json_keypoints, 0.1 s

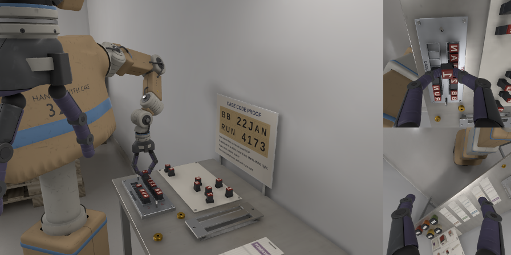R 338 -371 481, 0 0 -100, 0 100 0, 126, tips 0 -74 146, 0 74 147. L 92 381 85, 1 0 -100, 74 68 1, 16, tips 0 17 145, 0 -16 146. Base. Camera 580 -618 630, -26 92 -30, 96 28 0
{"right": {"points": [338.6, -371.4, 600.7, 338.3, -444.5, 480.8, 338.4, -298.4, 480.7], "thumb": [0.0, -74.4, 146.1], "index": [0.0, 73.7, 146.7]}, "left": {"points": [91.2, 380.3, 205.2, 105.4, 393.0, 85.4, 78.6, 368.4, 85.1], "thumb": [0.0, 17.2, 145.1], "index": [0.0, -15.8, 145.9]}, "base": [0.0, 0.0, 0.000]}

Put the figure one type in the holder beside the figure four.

{"right": {"points": [338.5, -371.7, 600.7, 338.1, -444.7, 480.7, 338.1, -298.6, 480.7], "index": [0.0, 73.6, 146.8]}, "left": {"points": [70.4, 358.4, 194.3, 79.0, 365.3, 74.3, 62.8, 350.5, 74.3], "thumb": [0.0, 6.0, 140.9], "index": [0.0, 1.6, 138.8]}}
